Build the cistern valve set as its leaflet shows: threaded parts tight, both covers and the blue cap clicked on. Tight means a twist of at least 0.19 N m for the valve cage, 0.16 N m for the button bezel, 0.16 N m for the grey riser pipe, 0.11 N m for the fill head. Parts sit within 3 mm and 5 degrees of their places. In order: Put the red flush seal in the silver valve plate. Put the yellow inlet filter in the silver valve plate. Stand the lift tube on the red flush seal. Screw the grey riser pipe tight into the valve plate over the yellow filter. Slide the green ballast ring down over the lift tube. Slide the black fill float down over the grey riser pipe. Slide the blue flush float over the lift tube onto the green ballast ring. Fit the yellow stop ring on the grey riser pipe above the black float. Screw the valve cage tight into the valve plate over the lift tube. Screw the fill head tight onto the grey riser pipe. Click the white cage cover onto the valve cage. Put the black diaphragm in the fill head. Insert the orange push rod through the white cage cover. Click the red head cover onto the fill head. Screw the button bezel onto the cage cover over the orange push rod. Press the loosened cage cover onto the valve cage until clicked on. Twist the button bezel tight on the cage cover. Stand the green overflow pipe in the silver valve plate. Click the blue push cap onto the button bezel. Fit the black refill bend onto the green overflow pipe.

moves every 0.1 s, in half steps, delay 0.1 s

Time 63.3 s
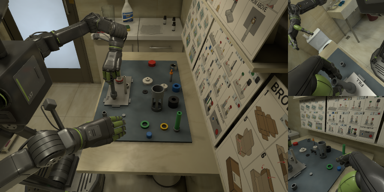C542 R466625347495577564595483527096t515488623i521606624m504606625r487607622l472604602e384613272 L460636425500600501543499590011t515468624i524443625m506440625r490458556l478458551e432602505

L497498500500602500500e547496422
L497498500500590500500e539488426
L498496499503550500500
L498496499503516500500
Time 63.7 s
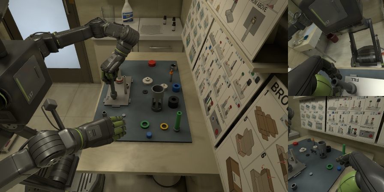C542 R466625347495576564595483528096t515488623i521606624m504606625r487607622l472604602e383612272 L460636425499600501586500551011t516468624i524443625m506441625r490457555l478458551e439601492

Lt497489497m500505498
L497498500501500498500
hold
hold
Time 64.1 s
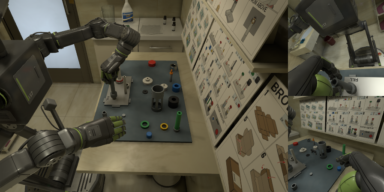C542 R466625347495576564595483527096t515488623i521606624m504606625r487607622l472604602e383612272 L460636425499600501587500550011t515469624i524443625m507441625r490457555l478458551e440601492

L498498499501526498500t498492498i499502499m500503499
L500498497501542498500t500498500i500501500m500501500
L498496496501494498500t500502500i500498500m500499500e500490497
L498496496503432497500t500504500i500496500m500496500
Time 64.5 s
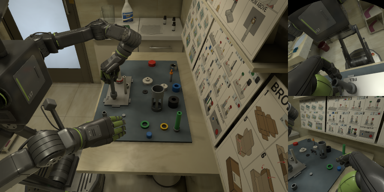C542 R466625347495576564595483527096t515488623i521606624m504606625r487607622l472604602e383613272 L460636424500600501591500541014t517470625i524442625m507441626r490457555l478458551e441601489

L499496502501402498500t498505500i500492500m500492500r500501501l500500501
L499496504500396500500t499504500i500491500r500502504l500502504e453490580
L499498504500396500500i500494500l500501503
L497498503500396500500t500499500r500502506l501502505
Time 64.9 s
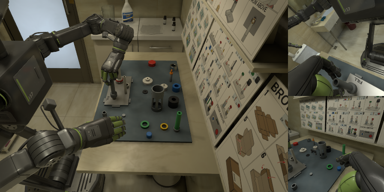C542 R466624348495576564595483528096t515488623i521606624m504606625r487607622l472604602e383613272 L460636424500600502538498592027t515475624i524433625m507433626r490459559l478460554e431599505

L499500502501398498500r500500504l501500503
L499498502500400497500r500500503l500500503e450460542
L499498502498406499500r500500502l500500502e457448527
L499498502498414499500r500500502
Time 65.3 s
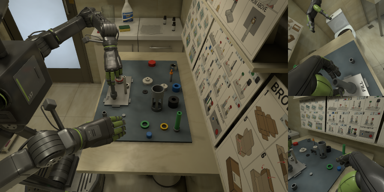C542 R466624347495576564595483528096t515488623i521606624m504606625r487607622l472604602e383612272 L461636424499600502465498594026t515473624i524433625m507433626r490459563l478460557e421591515

L499498502500418500500r500500502
L499498502500416500500r500500502l501500501
L499498502501416498500e504450470
L499498502501410498500
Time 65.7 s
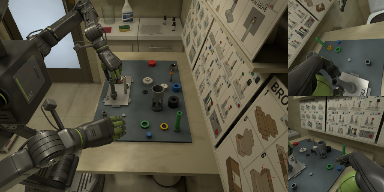C542 R466625347495576564595483528096t515488623i521606624m504606625r487607622l472604602e384613272 L461636425499600502417499555026t515473624i524433625m507433626r490459565l479460559e419582512

L497498500500404500500l500501501
L497496500500400500500e532446418
L499498502501400498500
L499498502501430498500
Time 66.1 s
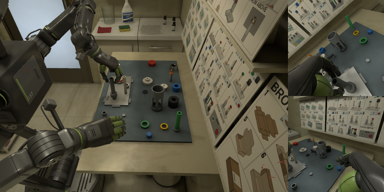C542 R466625347495576564595483527096t515488623i521606624m504606625r487607622l472604602e384613272 L461636424500600500400500495026t515473624i524433625m507433626r490459566l479461560e424574501

hold
L497498503502494501500
hold
L497498503500496500500t500496500i500502501m500505500
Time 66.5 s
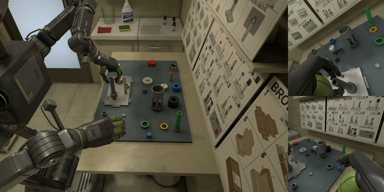C542 R466625348495576564595483528096t515488623i521606624m504606625r487607622l472604602e384613272 L461636424500600501404501473026t515473624i524433625m507433626r490459566l479461560e427570492

L497498503500464500500t500495500i500504501m500506500e508484465
L497500503500422500500t500495500i500505500m500506500
L499498502500398500500t500495500i500507500m500506500
L499498502500392500500t499500500i500507500m500506500e512476409
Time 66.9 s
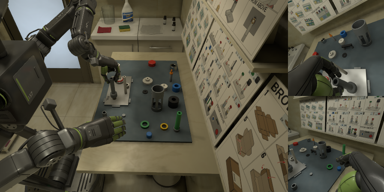C542 R466625347495576564595483527096t515488623i521606624m504606625r487607622l472604602e384612272 L461636425500600500428501431015t515469625i524438626m507439626r490459566l479461560e430567480

L497498503500392500500t500501500i500506500m500504500e503474413
L496498505500396500500t501497499i499502499m499503498
L496500502500462500500t502491498i499502499m499505497l500499499
L497502500500546500500t502487497i499504498m499506497r500500497l501500497
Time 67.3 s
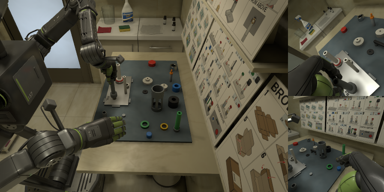C542 R467625347495576564595483527096t515488623i521606624m504606625r487607622l472604602e384612272 L461636425500600501480501402013t515469624i524442626m506441626r490459566l478461560e431564468

L497500503500588500500t501489497i499505498e484490549
L497498503500598500500t500489497i499506498m500506498r500500497l501499497
L499500502500600500500t499488497r500500497l501499497
L499500502500600500500
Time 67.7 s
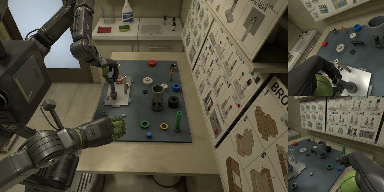C542 R466625347495576564595483527096t515488623i521606624m504606625r487607622l472604602e383612272 L461636425500600501422501438011t516468625i524442625m506441626r490459562l479460556e428564481

L499500502500600500500m500506497r500500497l500500498
L499500502500598500500t499488496r500500497l500500498
L499500502499598502500
L497500500499600502500t498488496r500499497l500499498
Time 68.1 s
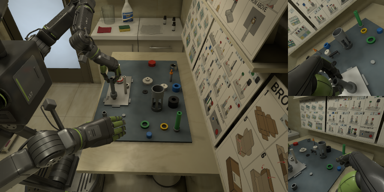C542 R466625347495576564595483527096t515488623i521606624m504606625r487607622l472604602e384612272 L461636425499600501400499508011t515468624i524442625m506441626r490460559l479460553e423573502

L497500500498596499500e469552573
L497500500498590499500
L497498500500586500500
L499500502500584500500t501489497r499499499l500499499
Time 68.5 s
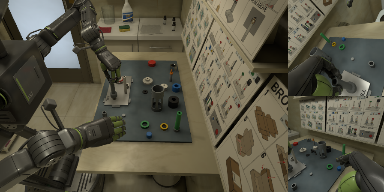C542 R466625347495576564595483527096t515488623i521606624m504606625r487607622l472604602e383612272 L461636425499600502428498570011t513467624i524443625m506441626r490459557l479459552e418583514

L499500502498584499500e514564514
L497498500500588500500e532580498
L497500500500592500500
L497500500500596500500
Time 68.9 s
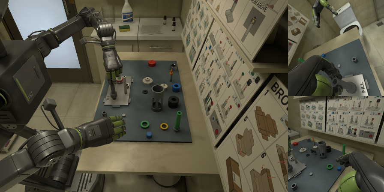C542 R466625348495577564595483527096t515488623i521606624m504606625r487607622l472604602e383612272 L460637424500600502486498599011t514468624i524443625m506441625r490458556l478458551e424598514

L497500500500600500500
L497500500500600500500
L497500500500600500500e551514431
L497500500502600501500e548494421
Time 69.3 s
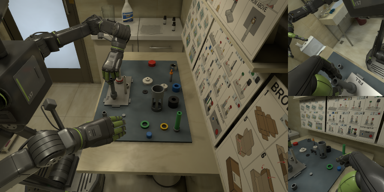C542 R466625348495577564595483528096t515488623i521606624m504606625r487607622l472604602e383612272 L460637425500600501557499582011t514468624i524443625m506441625r490458556l478458551e434603502

L497500500503594500500t500487496m500505498r500499500
L496498499501560498500
hold
hold
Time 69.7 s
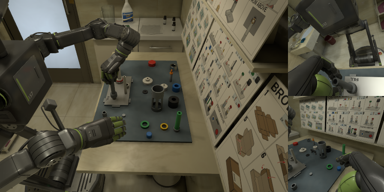C542 R466625347495576564595483528096t515488623i521606624m504606625r487607622l472604602e383612272 L460637425500600500587500550011t515468625i524443625m506442625r490457556l478458551e440603492

hold
L497498500500500500500
hold
hold
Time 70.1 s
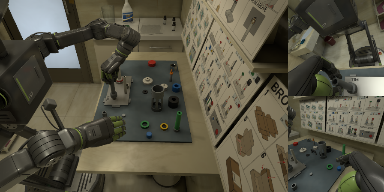C542 R466625347495576564595483528096t515488623i521606624m504606625r487607622l472604602e383612272 L460637425499600499587501549011t514468624i524443625m506442625r490457556l478458551e440603492

L497498500t499487496m500504499
L497498500501502498500t499489496i499504498m500503499
L497498500504522498500t499495499i500502500m500501500
L497500500504544498500t500501500i500499500m500500499
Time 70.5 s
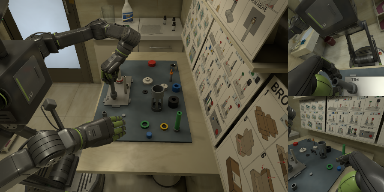C542 R466625348495577564595483527096t515488623i521606624m504606625r487607622l472604602e383612272 L460637425500600500590501543012t514469624i524443625m506441626r490457556l478458551e441603490

L497498497504504498500t500503500i500497500m500498499
L497498500504440498500t500504500i500495500m500495500e482492542
L497498503503406500500t500505500i500491500m500492501r500501502l500501503
L498498506501398498500t500504500m500494500r500502506
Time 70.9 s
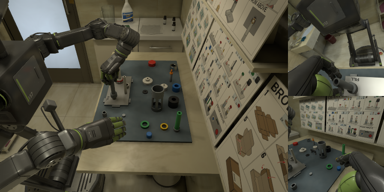C542 R466625347495576564595483527096t515488623i521606624m504606625r487607622l472604602e383613272 L460637424500600502574499567021t515473625i524437625m506437626r490457557l478458551e438603496

L499496504501396498500t500501500i499496500r500501505l501502506e449488579
L499498502500394500500t500499500r500501503l500501503
L499498502498396499500t500498500r500500502l500500503
L499498502500400497500r500500502l500500502e451470548
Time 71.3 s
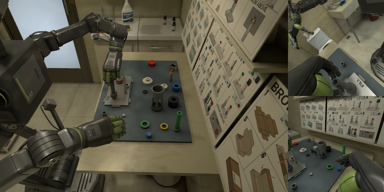C542 R466625347495576564595483528096t515488623i521606624m504606625r487607622l472604602e383612272 L460637424499600502505498600026t515474625i523433625m506433625r490459562l478460556e427600511

L499496502500404497500r500500502e456450532
L499498502498410499500r500500502
L497498503500414500500r500500502l501500501
L497498503500414500500
